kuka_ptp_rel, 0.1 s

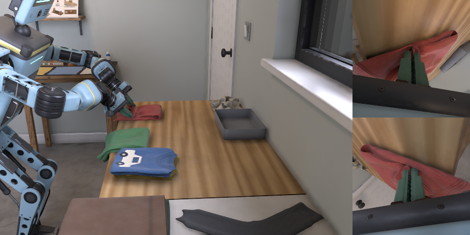R joints 104 36 -92 107 -144 52 -10, 594 -64 23, 62 37 -69, -75 0 -67, 3. L joints 99 36 -86 107 -144 55 -14, 598 72 24, 63 -35 -69, 75 2 67, 3. Torso joints 364. Base. Camera 747 -1608 602, 4 93 -36, 100 -5 0

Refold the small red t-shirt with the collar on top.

R: PTP_REL {A1 -0.08, A2 0.05, A3 0.03, A4 0.27, A5 -0.17, A6 0.18, A7 0.15}
R: GRIP(0.0)
L: PTP_REL {A1 -0.10, A2 0.11, A3 0.02, A4 0.36, A5 -0.20, A6 0.18, A7 0.19}
L: GRIP(0.0)
